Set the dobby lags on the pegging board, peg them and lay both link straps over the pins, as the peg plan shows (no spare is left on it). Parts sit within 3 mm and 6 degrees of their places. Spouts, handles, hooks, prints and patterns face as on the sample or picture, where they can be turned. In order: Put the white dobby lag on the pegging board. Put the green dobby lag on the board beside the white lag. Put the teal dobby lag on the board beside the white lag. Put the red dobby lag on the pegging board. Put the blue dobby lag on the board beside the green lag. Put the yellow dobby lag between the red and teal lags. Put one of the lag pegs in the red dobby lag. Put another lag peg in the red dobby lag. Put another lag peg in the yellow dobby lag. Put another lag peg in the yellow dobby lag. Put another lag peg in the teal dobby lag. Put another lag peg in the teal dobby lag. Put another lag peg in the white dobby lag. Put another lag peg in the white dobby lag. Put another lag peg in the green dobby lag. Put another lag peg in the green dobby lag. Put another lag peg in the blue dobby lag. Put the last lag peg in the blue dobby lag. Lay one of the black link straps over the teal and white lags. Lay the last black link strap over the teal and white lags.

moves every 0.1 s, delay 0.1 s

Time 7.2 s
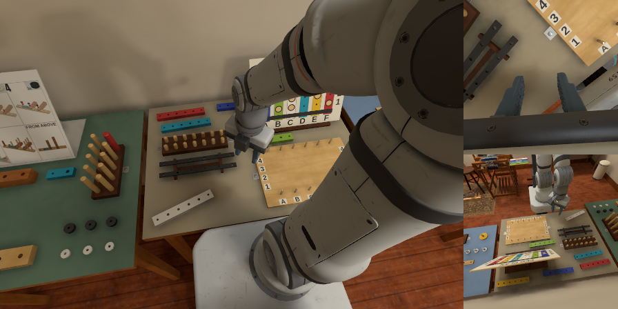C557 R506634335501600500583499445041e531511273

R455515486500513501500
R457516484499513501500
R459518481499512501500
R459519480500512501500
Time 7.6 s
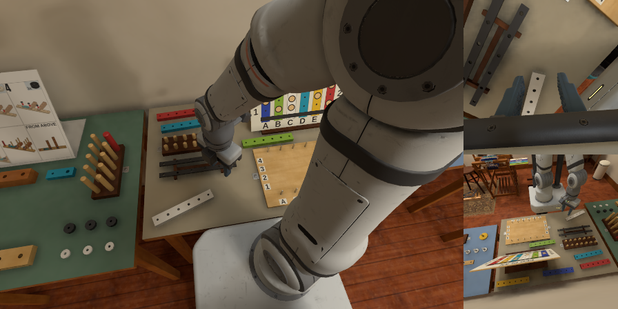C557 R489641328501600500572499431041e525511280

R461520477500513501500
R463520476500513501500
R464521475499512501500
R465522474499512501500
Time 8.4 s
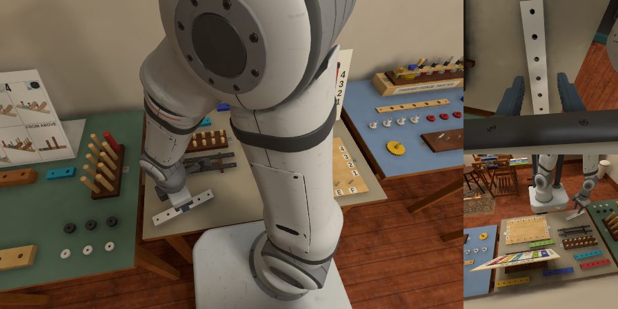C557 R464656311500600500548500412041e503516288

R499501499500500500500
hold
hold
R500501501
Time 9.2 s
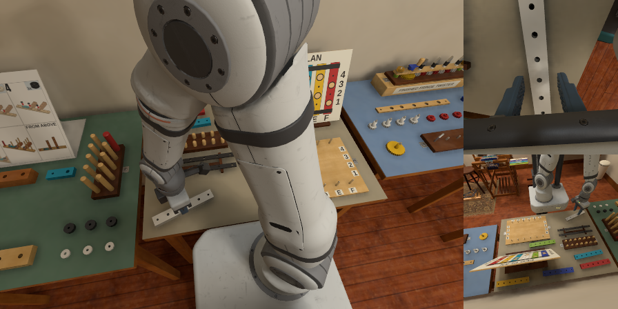C557 R463662312500600500548500412041e497519292

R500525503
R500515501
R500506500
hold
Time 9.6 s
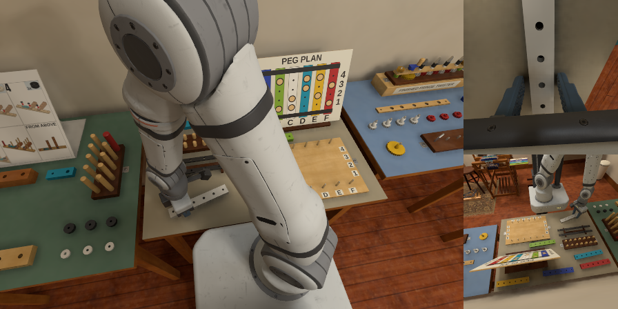C557 R463670313500600500548500412041e490523296

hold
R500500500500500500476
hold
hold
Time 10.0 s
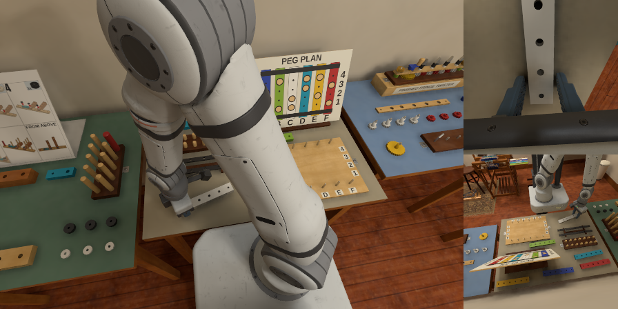C557 R463670313500600500548500412031e490523296

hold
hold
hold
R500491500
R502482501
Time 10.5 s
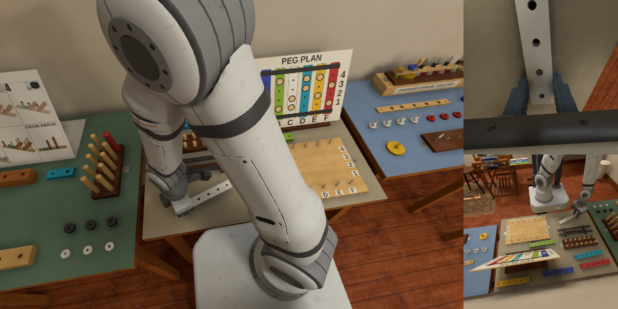C557 R464670312500600500548500412029e491522296

R509473507500496500500
R518471516500492500500
R526476524500489500500
R532484528500487499500
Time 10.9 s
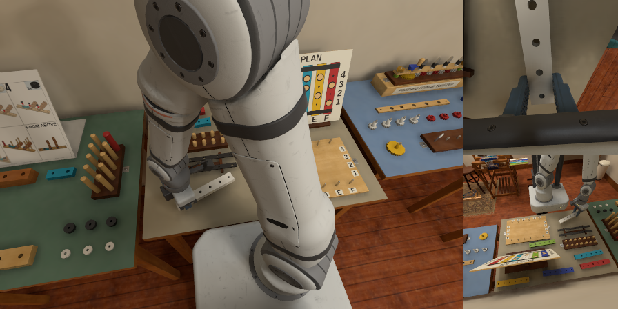C557 R468659317499600500555500416029e504516292

R534490530501485499500
R536493531501485499500
R537495529501485499500
R538496528500484499500
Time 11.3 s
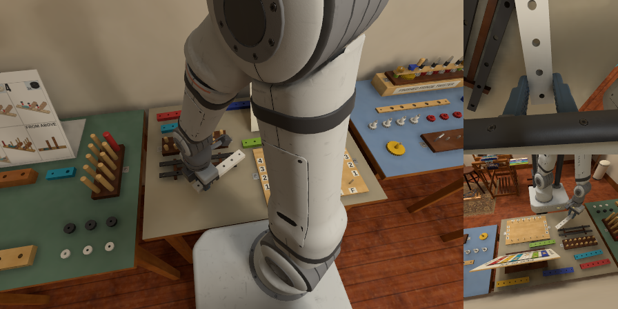C557 R483655329499600500571500429029e513515294

R540497526500484499500
R541497524501484499500
R543497521501484499500
R544498518501484499500
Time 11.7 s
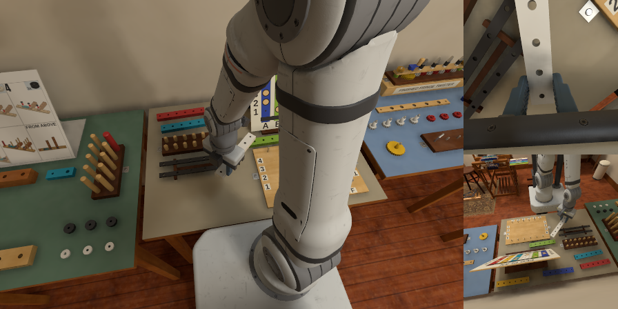C557 R499653339499600500585500448029e520514296

R545499516501484499500
R546500513500484499500
R547500510500484499500
R547500507500484499500
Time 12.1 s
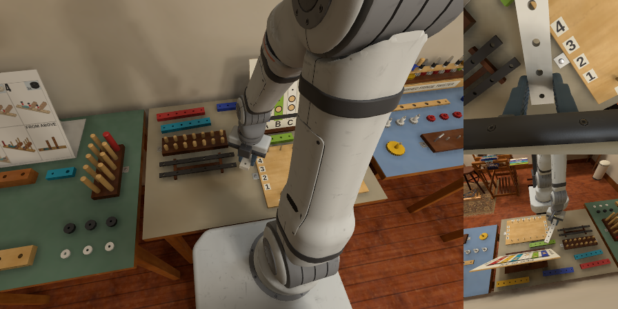C557 R518653345499600500595501468029e527514298

R547501504501484499500
R548502502501484499500
R548503501500484499500
R548505500500484499500
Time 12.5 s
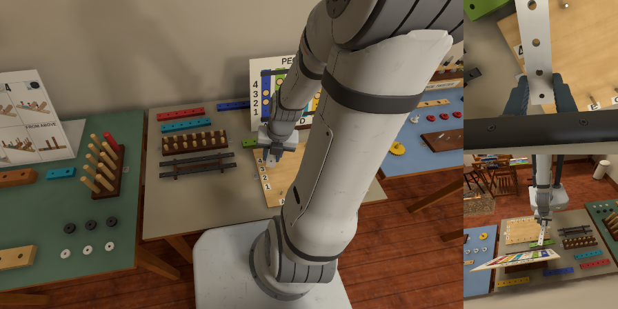C557 R537653347499600500600501491029e534514299

R547508500500485498500
R544510499500486498500
R535511500500489499500
R524510500500492499500
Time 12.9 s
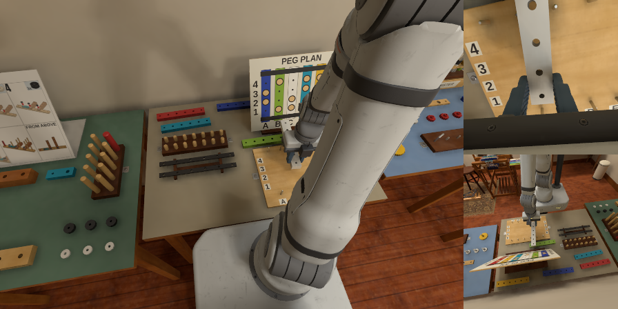C557 R555656346500600500599500512029e542517304

R512506500
R504502500
hold
hold
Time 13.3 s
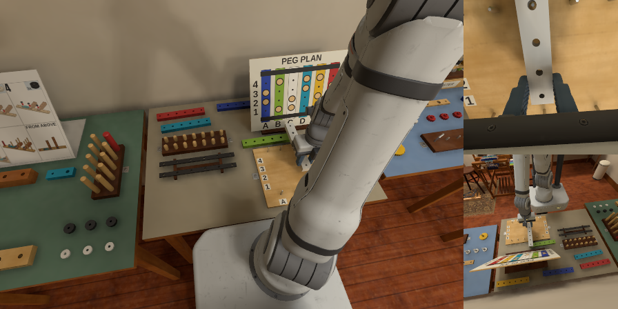C557 R560658346500600500599500517029e544517306

R499499503501509501500
R499497506501519501500
R499497507500524500500
R499497506500525500500
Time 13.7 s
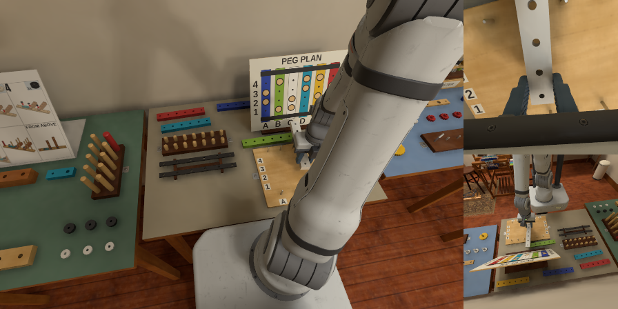C557 R560658348500600500600500495029e544517306

R498498505500526500500
R499498505500526500500
R499498505500525500500
R499498505501525501500
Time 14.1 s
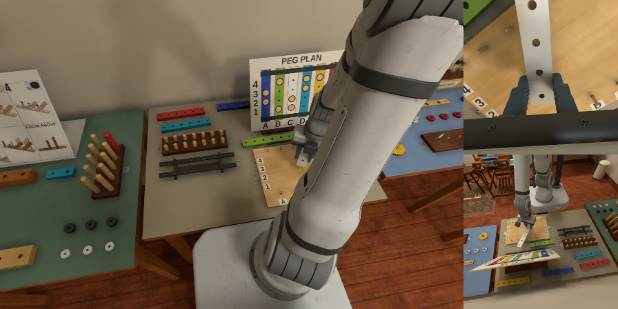C557 R559657350500600500593500463029e543518306

R499498504501526501500
R499499504500526500500
R499499505500525500500
R499499505500525500500
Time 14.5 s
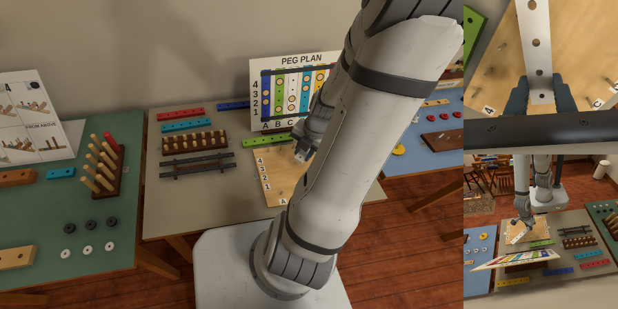C557 R559657352500600500570500429029e543518307

R499499504500526500500
R499499504500525500500
R499499504500525500500
R500499504500526500500
